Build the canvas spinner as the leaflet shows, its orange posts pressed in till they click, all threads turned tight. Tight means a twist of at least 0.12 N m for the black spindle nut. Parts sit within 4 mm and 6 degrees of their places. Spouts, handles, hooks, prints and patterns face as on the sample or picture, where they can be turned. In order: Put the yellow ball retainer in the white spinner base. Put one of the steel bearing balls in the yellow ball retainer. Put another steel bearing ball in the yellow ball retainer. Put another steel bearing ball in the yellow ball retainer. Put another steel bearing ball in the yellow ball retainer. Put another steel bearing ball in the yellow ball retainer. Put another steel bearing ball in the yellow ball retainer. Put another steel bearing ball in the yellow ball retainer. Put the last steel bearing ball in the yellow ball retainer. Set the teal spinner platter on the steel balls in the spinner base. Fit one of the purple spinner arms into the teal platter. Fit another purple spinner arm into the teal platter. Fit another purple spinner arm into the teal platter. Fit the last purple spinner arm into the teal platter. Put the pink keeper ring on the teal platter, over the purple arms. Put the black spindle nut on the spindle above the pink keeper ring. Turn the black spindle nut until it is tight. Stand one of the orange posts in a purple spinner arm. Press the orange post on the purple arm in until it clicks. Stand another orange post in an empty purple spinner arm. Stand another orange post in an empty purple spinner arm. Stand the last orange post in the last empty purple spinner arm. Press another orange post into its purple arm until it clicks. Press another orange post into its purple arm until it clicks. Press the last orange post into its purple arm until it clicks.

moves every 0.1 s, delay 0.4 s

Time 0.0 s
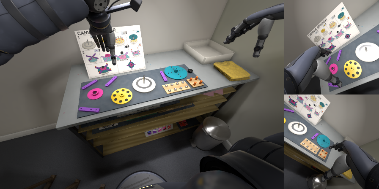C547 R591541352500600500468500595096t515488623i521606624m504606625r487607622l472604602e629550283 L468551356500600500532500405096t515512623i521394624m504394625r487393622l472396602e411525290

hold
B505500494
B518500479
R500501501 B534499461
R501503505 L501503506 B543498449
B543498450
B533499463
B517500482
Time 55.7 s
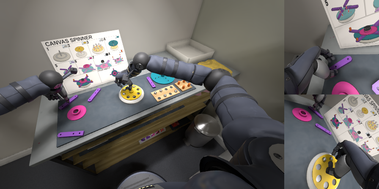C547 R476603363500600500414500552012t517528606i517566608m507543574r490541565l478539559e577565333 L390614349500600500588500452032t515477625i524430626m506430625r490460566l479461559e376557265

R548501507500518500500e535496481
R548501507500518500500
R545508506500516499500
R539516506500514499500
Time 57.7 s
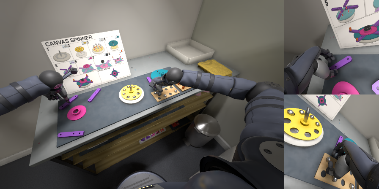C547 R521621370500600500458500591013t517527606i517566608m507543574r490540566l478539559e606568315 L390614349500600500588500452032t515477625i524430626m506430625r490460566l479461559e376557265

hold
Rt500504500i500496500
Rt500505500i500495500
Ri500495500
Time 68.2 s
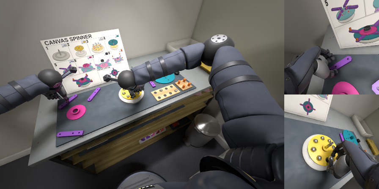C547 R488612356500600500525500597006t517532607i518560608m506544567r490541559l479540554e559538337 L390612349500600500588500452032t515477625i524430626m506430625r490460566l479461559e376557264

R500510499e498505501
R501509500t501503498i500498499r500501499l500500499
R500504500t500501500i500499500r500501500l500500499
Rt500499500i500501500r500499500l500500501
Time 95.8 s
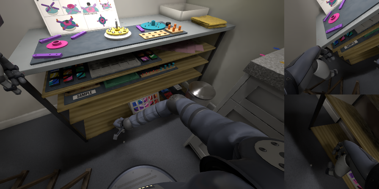C547 R457693340500600500419500559015t517526606i518568608m506543575r490540566l478539559e539594325 L409551310500600500555500417032t515477625i524430626m506430625r490460566l479461559e367533239

R500520500e501521500 L500520500e500521500
R500521500e500521500 L500521500e500521500
R500522500e500521500 L500522500e500522500
R500520500e500521501 L501520500e500522500
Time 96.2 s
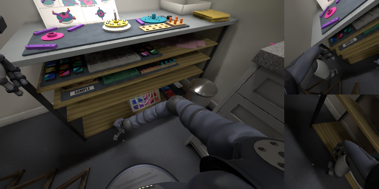C547 R457695340500600500419500559015t517526606i518568608m506543575r490540566l478539559e539595324 L409552310500600500555500417032t515477625i524430626m506430625r490460566l479461559e366534238

R500521500e501521501 L501520500e500522500
R501523500e500523499 L500523500e500523499
R500522500e500522499 L500522500e499522499
R500521500e500521500 L500521499e500521499
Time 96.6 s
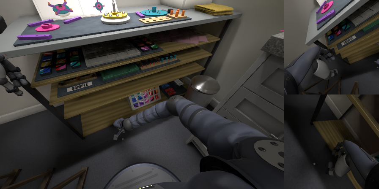C547 R457694340500600500419500559015t517526606i518568608m506543575r490540566l478539559e539596324 L409552310500600500555500417032t515477625i524430626m506430625r490460566l479461559e366535238

R500521500e500521500 L500521499e500522500
R500521500e500521500 L500521500e500522500
R500520500e500520500 L500520500e500521500
R500519500e500519501 L500519500e500520500
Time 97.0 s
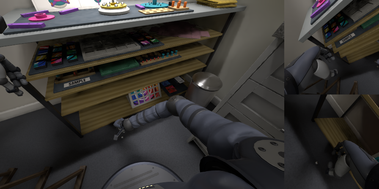C547 R457695340500600500420500559015t517526606i518568608m506543575r490540566l478539559e539595324 L409552310500600500555500417032t515477625i524430626m506430625r490460566l479461559e366534238

R500521500e500521500 L500521500e500521500
R500522500e500522500 L500522500e500521500
R500521500e501522500 L501522500e500521500
R500520500e501521500 L500520500e500521500
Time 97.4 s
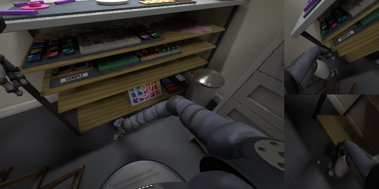C547 R457694340500600500420500559015t517526606i518568608m506543575r490540566l478539559e539595324 L409552309500600500555500417032t515477625i524430626m506430625r490460566l479461559e366534238

R500518500e501519501 L500517500e500520500
R500514500e502515503 L500513500e501517501
R500508500e501509502 L501508500e501511501
Re500504501 L500504500
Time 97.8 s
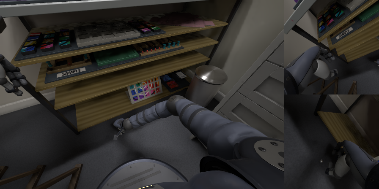C547 R457694340500600500419500559015t517526606i518568608m506543575r490540566l478539559e539596324 L409552309500600500555500417032t515477625i524430626m506430625r490460566l479461559e366535238

L500501500
hold
hold
R499509502t499498501i499502500
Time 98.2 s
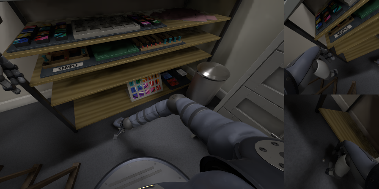C547 R457693340500600500419500559015t517526606i518568608m506543575r490540566l478539559e540594325 L409550309500600500555500417032t515477625i524430626m506430625r490460566l479461559e367533239

R498517505
R497524506t500498500
R497528508
R497530506
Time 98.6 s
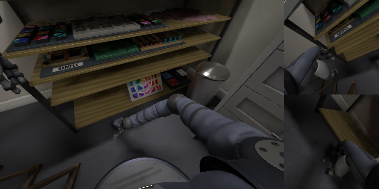C547 R457693340500600500419500559015t517526606i518568608m506543575r490540566l478539559e540594325 L409550310500600500555500417032t515477625i524430626m506430625r490460566l479461559e367533239

R498527504
R499522502
R499517501
R499510500
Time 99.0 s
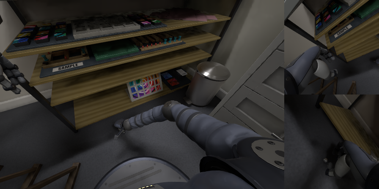C547 R455705343500600500419501559018t517524606i517570608m506543575r490540566l478539559e532602318 L409550310500600500555500417032t515477625i524430626m506430625r490460566l479461559e367533239

hold
hold
hold
R500502501t500503500i500497500
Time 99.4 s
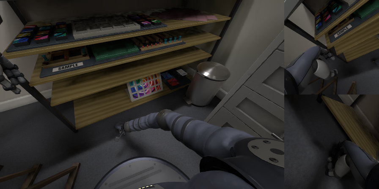C547 R455713344500600500420500559018t517524606i517570608m506543575r490540566l478539559e527606312 L409550310500600500555500417032t515477625i524430626m506430625r490460566l479461559e367533239

R500505501t500502500i501497499m500500499r500500499
R500507500t500503500i500497500m501500500r500501500
R500506500i500498499m500500499
R500503501i500499500m500501500r500500501
R500501501i500498499r500500499
